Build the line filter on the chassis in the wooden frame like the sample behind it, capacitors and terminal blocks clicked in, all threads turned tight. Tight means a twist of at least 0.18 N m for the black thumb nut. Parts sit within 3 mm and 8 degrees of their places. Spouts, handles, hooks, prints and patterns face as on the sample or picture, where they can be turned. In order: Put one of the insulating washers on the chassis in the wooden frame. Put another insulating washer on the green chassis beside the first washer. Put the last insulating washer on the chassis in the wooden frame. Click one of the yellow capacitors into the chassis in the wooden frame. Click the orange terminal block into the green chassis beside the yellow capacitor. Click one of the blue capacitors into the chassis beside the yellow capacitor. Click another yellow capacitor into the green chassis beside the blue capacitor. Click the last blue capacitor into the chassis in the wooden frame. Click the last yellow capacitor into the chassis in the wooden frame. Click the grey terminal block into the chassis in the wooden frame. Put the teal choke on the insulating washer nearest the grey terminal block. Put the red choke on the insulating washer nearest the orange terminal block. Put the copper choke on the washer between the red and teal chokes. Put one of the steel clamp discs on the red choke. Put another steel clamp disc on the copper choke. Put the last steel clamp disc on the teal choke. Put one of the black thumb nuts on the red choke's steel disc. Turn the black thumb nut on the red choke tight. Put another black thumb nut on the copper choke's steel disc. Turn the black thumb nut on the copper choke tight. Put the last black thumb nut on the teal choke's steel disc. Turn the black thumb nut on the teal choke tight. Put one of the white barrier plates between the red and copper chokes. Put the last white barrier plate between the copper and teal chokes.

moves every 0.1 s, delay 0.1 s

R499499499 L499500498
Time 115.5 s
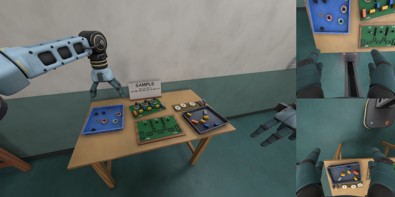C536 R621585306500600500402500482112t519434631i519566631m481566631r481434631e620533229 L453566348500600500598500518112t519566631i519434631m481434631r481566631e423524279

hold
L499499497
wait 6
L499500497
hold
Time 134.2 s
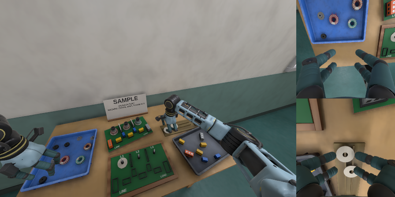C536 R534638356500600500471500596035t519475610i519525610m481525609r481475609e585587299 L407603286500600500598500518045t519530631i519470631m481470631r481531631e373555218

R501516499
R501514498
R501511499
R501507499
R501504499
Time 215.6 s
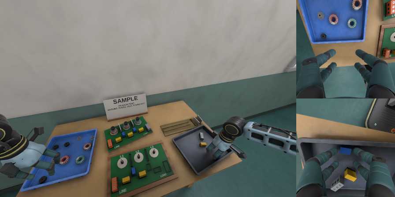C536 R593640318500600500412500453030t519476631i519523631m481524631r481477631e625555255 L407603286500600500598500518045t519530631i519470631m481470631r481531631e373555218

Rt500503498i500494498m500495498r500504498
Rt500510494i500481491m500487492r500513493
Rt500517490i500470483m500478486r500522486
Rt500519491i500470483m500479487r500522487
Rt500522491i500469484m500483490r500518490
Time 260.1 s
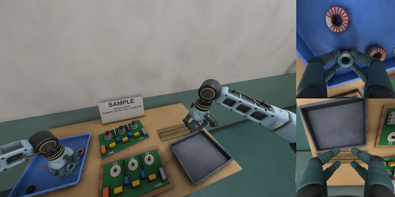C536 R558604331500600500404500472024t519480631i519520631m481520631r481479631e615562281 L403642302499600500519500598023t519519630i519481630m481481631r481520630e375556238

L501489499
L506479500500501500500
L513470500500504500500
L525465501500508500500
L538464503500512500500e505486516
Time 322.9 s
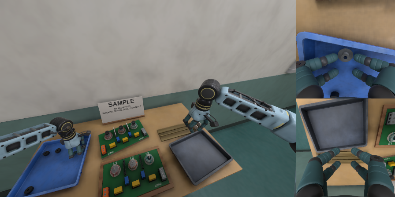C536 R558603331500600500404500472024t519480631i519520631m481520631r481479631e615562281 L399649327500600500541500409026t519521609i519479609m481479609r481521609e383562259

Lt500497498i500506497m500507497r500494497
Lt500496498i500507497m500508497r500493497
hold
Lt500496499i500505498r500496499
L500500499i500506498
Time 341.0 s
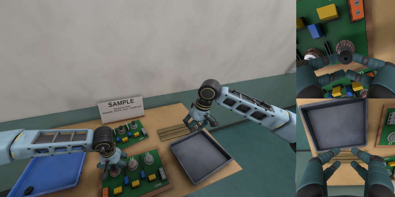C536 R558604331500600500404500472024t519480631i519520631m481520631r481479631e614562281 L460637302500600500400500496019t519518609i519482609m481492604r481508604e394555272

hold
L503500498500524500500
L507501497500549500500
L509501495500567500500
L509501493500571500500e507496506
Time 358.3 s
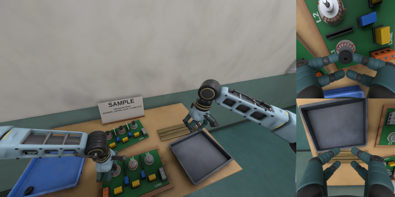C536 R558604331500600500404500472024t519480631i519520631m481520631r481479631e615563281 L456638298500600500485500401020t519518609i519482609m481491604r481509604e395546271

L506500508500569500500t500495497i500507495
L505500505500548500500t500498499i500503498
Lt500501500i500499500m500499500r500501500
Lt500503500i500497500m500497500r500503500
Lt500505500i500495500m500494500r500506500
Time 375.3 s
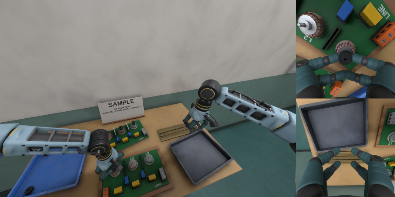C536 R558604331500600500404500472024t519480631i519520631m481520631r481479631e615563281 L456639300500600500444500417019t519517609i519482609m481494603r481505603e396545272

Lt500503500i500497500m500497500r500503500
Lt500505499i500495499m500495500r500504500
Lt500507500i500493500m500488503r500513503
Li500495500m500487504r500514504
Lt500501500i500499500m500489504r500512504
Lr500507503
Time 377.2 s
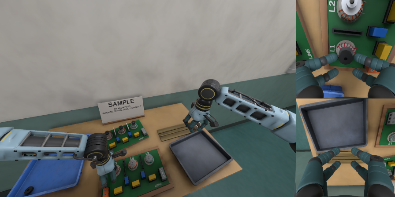C536 R558604331500600500404500472024t519480631i519520631m481520631r481479631e615562281 L456639295500600500547500412030t519523609i519477609m481477609r481523609e394546271

L509500493500431500500e503505504
L510499495500431499500e505504505
L511500498500430500500e504505506
L510500500500430500500
L510500502500430500500
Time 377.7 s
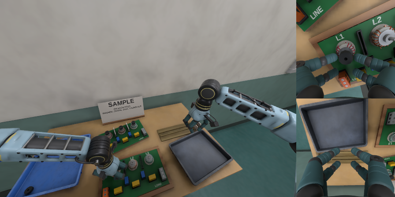C536 R558604331500600500404500472024t519480631i519520631m481520631r481479631e615562281 L460639293500600500600500498030t519523609i519477609m481477609r481523609e395548272

L510499504501431500500
L508500506501431500500e506506506
L506500508500430500500e505505505
L504500509500430500500e504505504
L502499510500430500500e501505502
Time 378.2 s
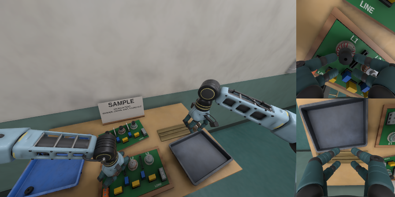C536 R558604331500600500404500472024t519480631i519520631m481520631r481479631e615562281 L464639295500600500550500587030t519523609i519477609m481477609r481523609e398552275

L499499510500431500500e501506501
L497499509501431500500e500505500
L495500508501430500500e497506498
L493500508501430500500e496505497
L491500507500430499500e495503496
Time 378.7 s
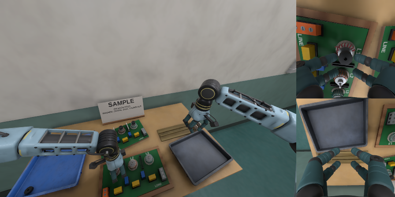C536 R558604331500600500404500472024t519480631i519520631m481520631r481479631e615562281 L464638300500600500448500585030t519523609i519477609m481477609r481523609e398554275

L491500505500435499500t500496500i500505500m500505500r500495500e494503495
L493500502500455500500
L496500500500477500500t500495500i500505500r500495500
Lt500495500i500499500m500505500r500495500
Lt500501500i500499500m500505500r500495500
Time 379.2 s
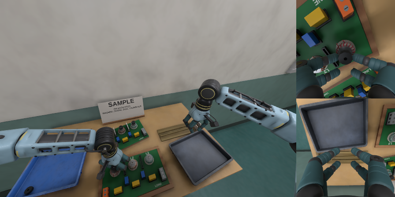C536 R558603331500600500404500472024t519480631i519520631m481520631r481479631e615562281 L461638302500600500402500520023t519519609i519480609m481481609r481518609e396555274

Lt500501500r500495500
Lm500505500r500495500
Lm500505500r500495500
Lr500495500
Lm500505500r500495500
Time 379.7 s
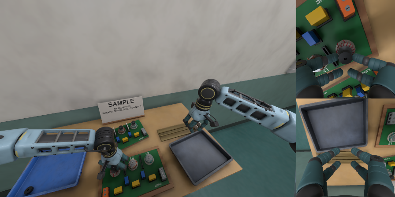C536 R558603331500600500404500472024t519480631i519520631m481520631r481479631e615562281 L461638302500600500402500518024t519520609i519479609m481488609r481511609e396555273

Lm500505500r500495500
Lr500496500
Li500501499m500500499r500500499
Lt500493496i500511494m500507494r500492493
Lt500488491i500519486m500515486r500485485
Lt500485488i500522481m500519481r500481481
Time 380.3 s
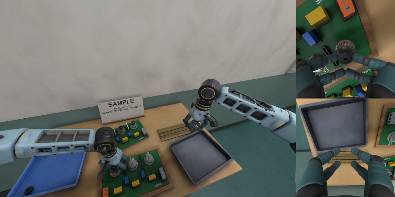C536 R558603331500600500404500472024t519480631i519520631m481520631r481479631e615562281 L461638302500600500402500519022t519519609i519480609m481493608r481506608e396555273

Li500521482
Lt500486490
Li500521483
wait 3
L500499499500503500500
L503499498500519500500
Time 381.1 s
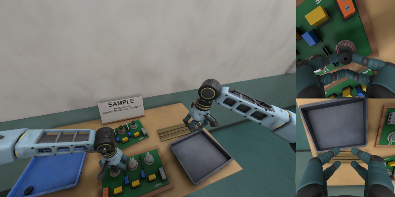C536 R558603331500600500404500472024t519480631i519520631m481520631r481479631e615562281 L461639302500600500402500519018t519517607i519482608m481495607r481504607e396555273

L505499496500537500500
L507499495500549500500
L507499494500554501500
L506499492500555501500e506494505
L505499491500556500500
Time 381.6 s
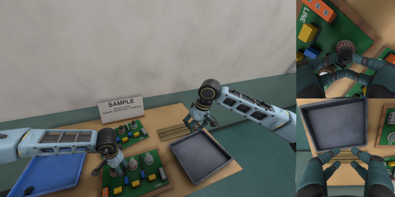C536 R558603331500600500404500472024t519480631i519520631m481520631r481479631e615562281 L463639301500600500424500565018t519517607i519482608m481495607r481504607e397555274

L503499490500556500500
L502499490500553500500
L500499493500537500500
hold
hold
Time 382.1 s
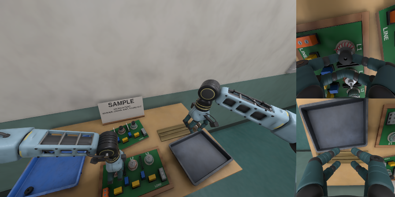C536 R558604331500600500404500472024t519480631i519520631m481520631r481479631e615562281 L465639298500600500493500600018t519517607i519483608m481495607r481504607e398554275

L499499499501501500500
hold
hold
L498499495500524500500
L497499491500549500500e498495498
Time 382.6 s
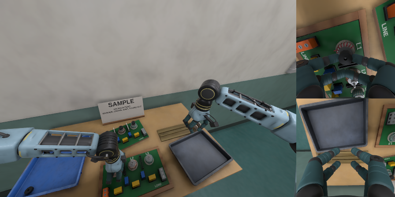C536 R558604331500600500404500472024t519480631i519520631m481520631r481479631e615562281 L465639297500600500498500600018t519517607i519483608m481495607r481504607e398553275

L495499489500566500500e497491497
L493499489500571500500e496491496
L491499491500572500500e495492495
L490499493500568500500e493492494
L492499495500548500500
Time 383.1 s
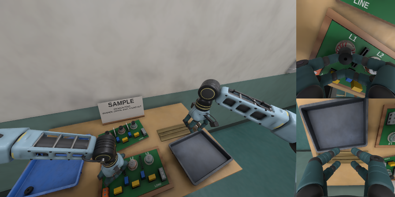C536 R558604331500600500404500472024t519480631i519520631m481520631r481479631e614562281 L463639294500600500576500565018t519517607i519483608m481495607r481504607e397551274

L495499497500525500500
L498499498
hold
hold
Lt500490494i500517487m500514488r500486488
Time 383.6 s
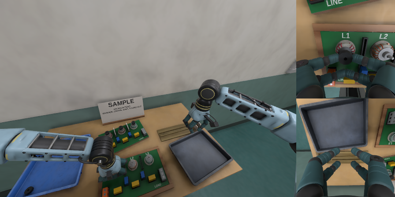C536 R558604331500600500404500472024t519480631i519520631m481520631r481479631e614562281 L461639293500600500596501529018t519517607i519483608m481495607r481504607e396549273

Lt500496498i500506496m500505496r500495496
Lt500501500i500499500m500499500r500501500
Lt500503500i500497500m500497500r500503500
Lt500504500i500495500m500495500r500505500
Lt500506501i500494501m500487501r500514501
Lt500506501r500513501
Lt500502501i500500501m500491501r500511501
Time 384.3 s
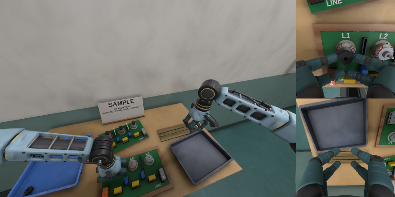C536 R558604331500600500404500472024t519480631i519520631m481520631r481479631e615562281 L461639293500600500596500528028t519522608i519478608m481488608r481511608e396549273

Lt500499500i500501500m500494500r500507500
Lm500496500r500504500
Lt500499500
hold
hold
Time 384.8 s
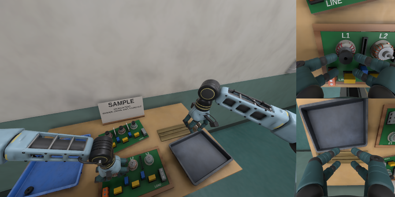C536 R558604331500600500404500472024t519480631i519520631m481520631r481479631e615562281 L461639293500600500596500528030t519523609i519477609m481477609r481523609e396549273

hold
L500498499
L500493499
L499486499
L499481499
L498480499t500501500i500499500m500498500r500502500
L494486500500498500500
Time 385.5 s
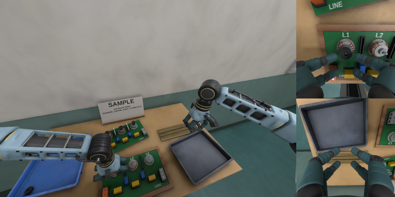C536 R558604331500600500404500472024t519480631i519520631m481520631r481479631e615562281 L461634293500600500596500528030t519523609i519477609m481477609r481523609e395547272

L487493502500496500500
L474498506500491500500
L461500509500487500500
L449500512500483500500
L442500513500481500500
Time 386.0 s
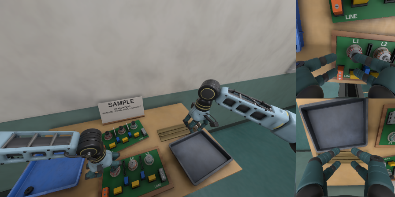C536 R558604331500600500404500472024t519480631i519520631m481520631r481479631e614562281 L451632295500600500592500539032t519524609i519476609m481475609r481525609e389547266

L439500513500480500500e476504462
L439500514500479500500e479508463
L439499514501479501500e483512466
L438500514500479501500
L438500514500479501500
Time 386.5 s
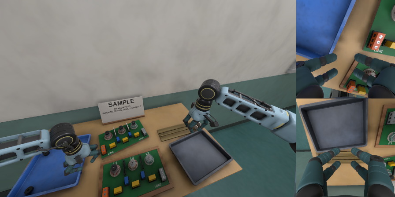C536 R558604331500600500404500472024t519480631i519520631m481520631r481479631e615562281 L425631302501600500576499565032t519524609i519476609m481475609r481525609e378550249

L438500514500479501500
L438499514500479501500
L438499515500479501500
L438500515500479501500
L438500515500479502500
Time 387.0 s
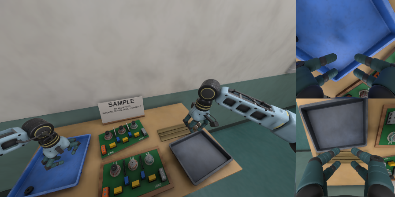C536 R558603331500600500404500472024t519480631i519520631m481520631r481479631e615562281 L398631309501600500551500586032t519524609i519476609m481475609r481525609e375553240

L438499514501479502500e502498507
L439500514501480501500
L443505514501481501500
L449511513500483501500
L462515510500487502500
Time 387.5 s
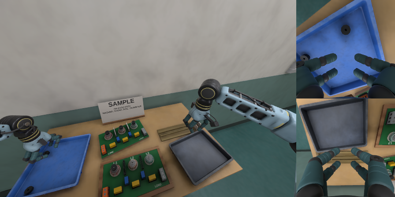C536 R558603331500600500404500472024t519480631i519520631m481520631r481479631e615562281 L371633315501600500522500597032t519524609i519476609m481475609r481525609e376553242

L474516507501491502500
L487511504
L495505501501498501500
L500501500
hold
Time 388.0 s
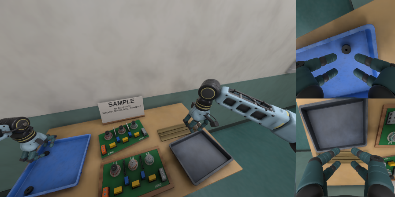C536 R558603331500600500404500472024t519480631i519520631m481520631r481479631e615562281 L362638318500600500512500599032t519524609i519476609m481475609r481525609e378556247

hold
hold
hold
L502499500
hold
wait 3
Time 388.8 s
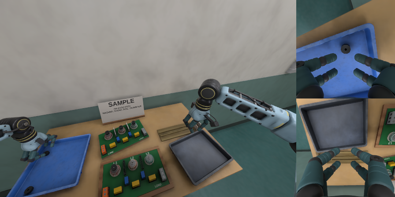C536 R558603331500600500404500472024t519480631i519520631m481520631r481479631e615562281 L362638318500600500512500599032t519524609i519476609m481475609r481525609e378556247

L500507499
L500514499
L500519499
L500519499500501500500
L500516499
L501512499
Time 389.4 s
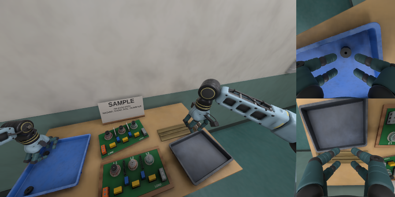C536 R558603331500600500404500472024t519480631i519520631m481520631r481479631e615562281 L362644318500600500512500599032t519524609i519476609m481475609r481525609e378558249

L501508498
L501505499
hold
hold
hold
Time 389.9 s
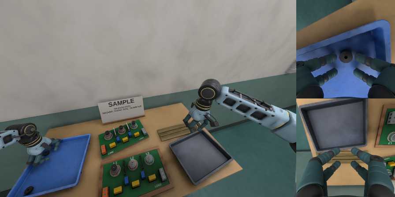C536 R558603331500600500404500472024t519480631i519520631m481520631r481479631e615562281 L362648318500600500513500599032t519524609i519476609m481475609r481525609e379560250

Lt500489500i500511500m500511500r500489500
Lt500498499i500503499m500503499r500497499
Lt500497500i500504500m500504500r500496500
Li500499500m500505500r500495500
Lt500500501m500505500r500496500
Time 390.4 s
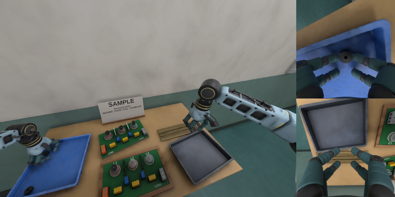C536 R558603331500600500404500472024t519480631i519520631m481520631r481479631e615562281 L362648318500600500513500599024t519520609i519480609m481480609r481520609e379560250

Lm500505500r500495500
Lt500498499i500503498m500501499r500499499
Lt500495497i500508496m500503497r500496497
Lt500493496i500510494m500506495r500494495
Li500509496m500506496r500494496
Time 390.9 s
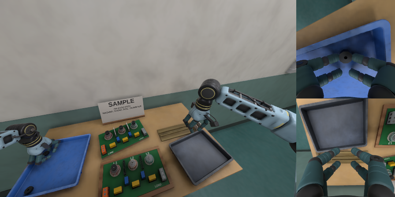C536 R558603331500600500404500472024t519480631i519520631m481520631r481479631e615562281 L362648318500600500513500599021t519518608i519482608m481486607r481514607e379560250

Lm500504498r500496498
hold
hold
hold
L500495499
L501489499
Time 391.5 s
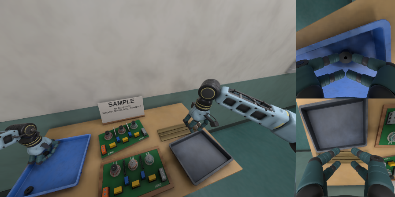C536 R558603331500600500404500472024t519480631i519520631m481520631r481479631e615562281 L362648318500600500513500599020t519518608i519482609m481491604r481509604e379560250

L506479499500498500500
L513469498500495500500
L525464497500491500500
L538463496500486500500
L550470495500482500500e497486490
